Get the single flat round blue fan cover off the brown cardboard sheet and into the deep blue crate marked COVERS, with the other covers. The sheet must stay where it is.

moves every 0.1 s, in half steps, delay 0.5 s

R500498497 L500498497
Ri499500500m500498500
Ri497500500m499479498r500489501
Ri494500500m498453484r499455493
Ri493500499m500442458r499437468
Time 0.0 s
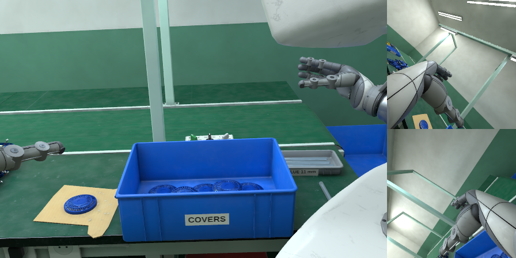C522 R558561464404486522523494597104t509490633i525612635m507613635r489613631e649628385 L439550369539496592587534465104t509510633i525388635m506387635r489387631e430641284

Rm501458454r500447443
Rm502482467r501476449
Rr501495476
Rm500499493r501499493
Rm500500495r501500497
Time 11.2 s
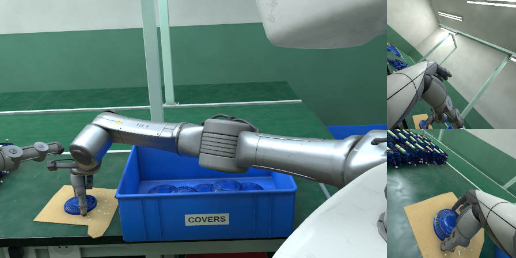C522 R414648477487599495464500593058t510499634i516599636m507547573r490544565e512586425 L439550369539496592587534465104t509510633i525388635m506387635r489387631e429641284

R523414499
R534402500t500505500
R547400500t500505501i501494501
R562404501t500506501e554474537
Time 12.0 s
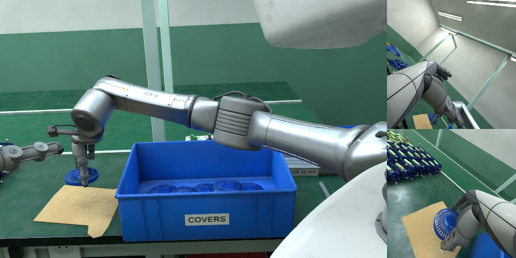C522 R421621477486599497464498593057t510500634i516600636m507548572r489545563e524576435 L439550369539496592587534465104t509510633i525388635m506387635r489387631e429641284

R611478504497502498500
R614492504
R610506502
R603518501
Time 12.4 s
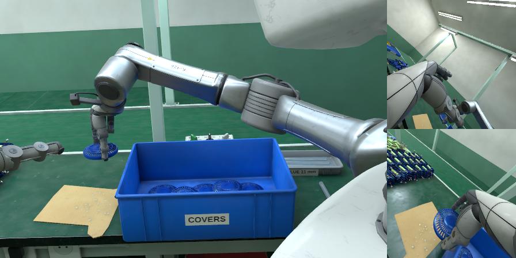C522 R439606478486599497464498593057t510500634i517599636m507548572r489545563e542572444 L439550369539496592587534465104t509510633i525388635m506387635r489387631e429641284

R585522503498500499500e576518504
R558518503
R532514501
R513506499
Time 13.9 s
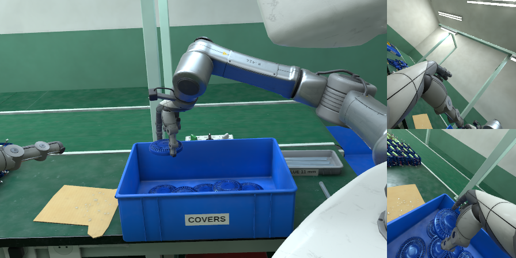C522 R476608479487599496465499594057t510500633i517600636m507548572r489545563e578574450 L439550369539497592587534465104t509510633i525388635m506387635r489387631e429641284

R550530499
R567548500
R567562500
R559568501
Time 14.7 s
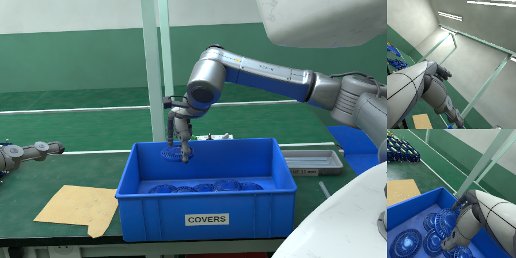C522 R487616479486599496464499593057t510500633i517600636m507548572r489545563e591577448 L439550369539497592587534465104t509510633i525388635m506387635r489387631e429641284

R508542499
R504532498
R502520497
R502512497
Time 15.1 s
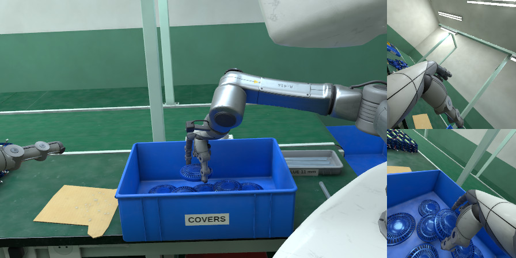C522 R496631479487599496464499593057t510500633i517600636m507548572r489545563e599581446 L439550369539497592587534465104t509510633i525388635m506387635r489387631e429641284

R500504497
R500500497
hold
hold
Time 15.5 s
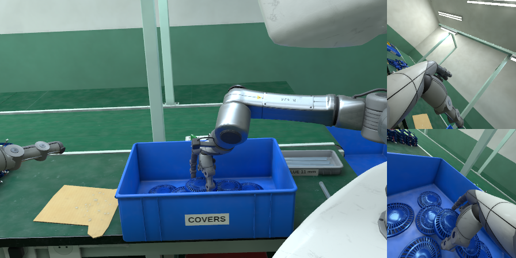C522 R497640480487599496464499593057t510500633i517600636m507548572r489545563e600584446 L439550369539497592587534465104t509510633i525388635m506387635r489387631e429641284

Rt500503500i499497500
Rt500499500i500499500
Ri500501500
Rt500499500
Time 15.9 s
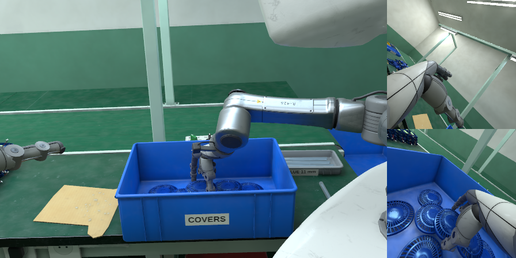C522 R497641479487599496464499593058t510500633i516600635m507548572r489545563e600584445 L439550369539497592587534465104t509510633i525388635m506387635r489387631e429641284

Rt500499500i500501500
Rt500499500i500501500
Rt499496500i500505500
Rt499495500i500507500m500499504r500499504
Rm500499506r500499505
Rt500499500m500500506r500499505
Rm500500504r500499504
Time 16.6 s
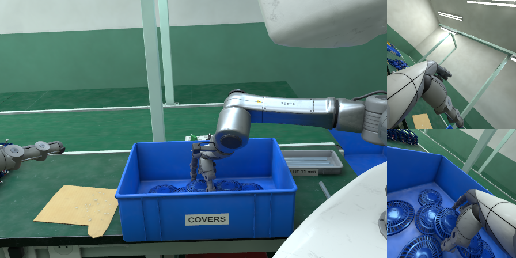C522 R497641479487599496464499593060t510498633i516601635m507548572r489545563e600584445 L439550369539497592587534465104t509510633i525388635m506387635r489387631e429641284

hold
R501490498r500499502
R501478498m500500501
R500458497t500498500i500502499
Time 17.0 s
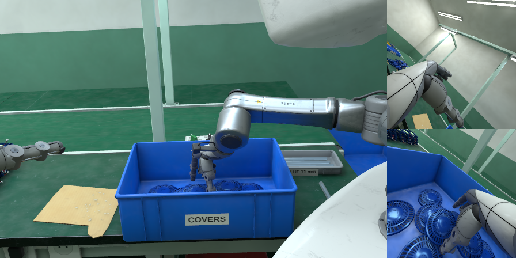C522 R497641479487599496464499593068t509493633i516609635m507547577r489544568e600584445 L439550369539497592587534465104t509510633i525388635m506387635r489387631e429641284

R500434497t499496500i500504499
R500412497
R500396497
R502396497504500505500
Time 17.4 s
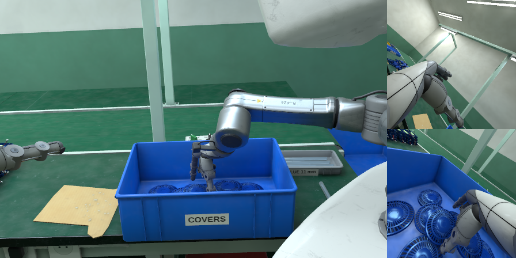C522 R497639480487599496464499593067t509494633i516608635m507547580r489543571e600584446 L439550369539497592587534465104t509510633i525388635m506387635r489387631e429641284

R505404494509502514500e515470496
R506418492515502521500e533482492
R507432490519502529500e542484486
R509440492520502530500
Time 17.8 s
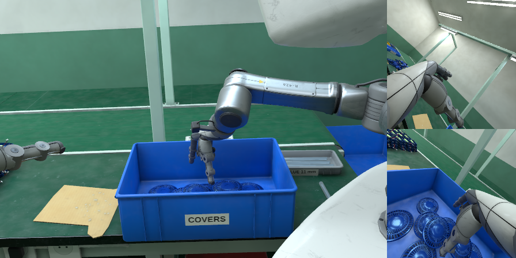C522 R497623479486599496464499593074t509490633i516613634m507547580r489543571e601576446 L439550369539497592587534465104t509510633i525388635m506387635r489387631e429641284

R509444492521502533500
R507444490521502533500
R508448489521502533500
R509448487522502531500
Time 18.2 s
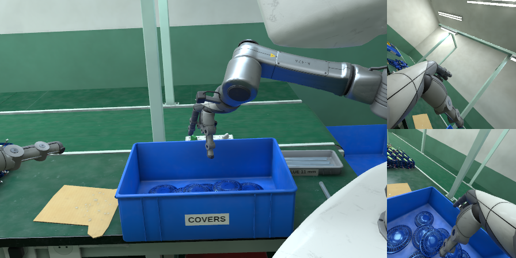C522 R498605479472596506467484593073t509490633i516613634m507547580r489543571e608570445 L439549369539496592587534465104t509510633i525388635m506387635r489387631e430641284

R509448487522502531500
R509450487519502529500
R509456487517502527500
R507464488513502522500
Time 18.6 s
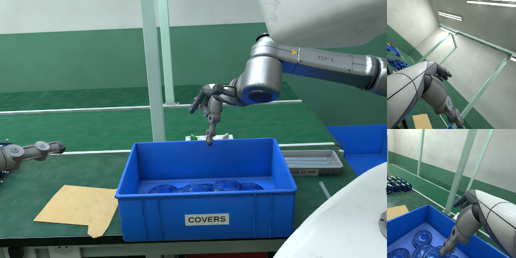C522 R498592478451585521474463589073t509490633i516612634m507547580r489543571e617566440 L439550369539497592587534465104t509510633i525388635m506387635r489387631e429641284

R505476489511500515500
R503486492506500509500
R501494496
hold
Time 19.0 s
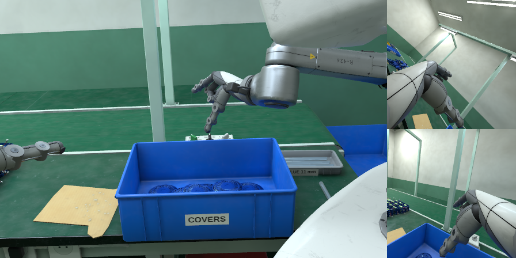C522 R500581476435568533485446583073t509490633i516612634m507547580r489543571e624564437 L439550369539497592587534465104t509510633i525388635m506387635r489387631e429641284

hold
hold
hold
hold
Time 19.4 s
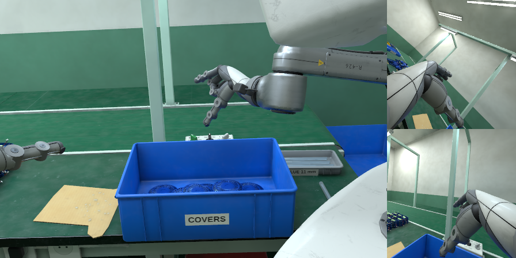C522 R500578475430562536490441580073t509490633i516612634m507547580r489543571e626564436 L439550369539497592587534465104t509510633i525388635m506387635r489387631e429641284

hold
hold
hold
hold
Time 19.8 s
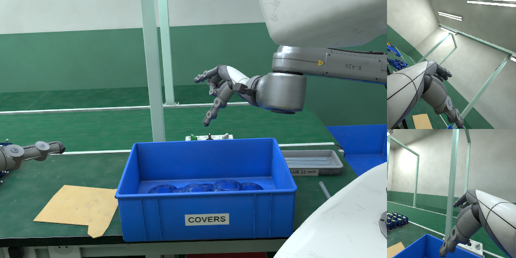C522 R500578475430562536490442580073t509490633i516612634m507547580r489543571e626564436 L439550369539497592587534465104t509510633i525388635m506387635r489387631e429641284

hold
hold
hold
hold
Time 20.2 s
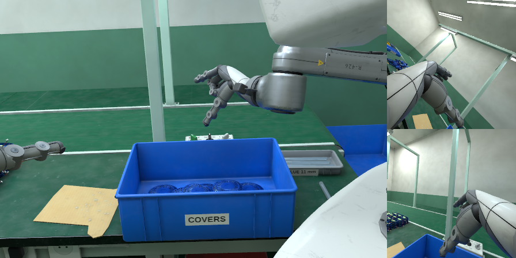C522 R500578475430562536490442580073t509490633i516612634m507547580r489543571e626564436 L439550369539497592587534465104t509510633i525388635m506387635r489387631e429641284

done
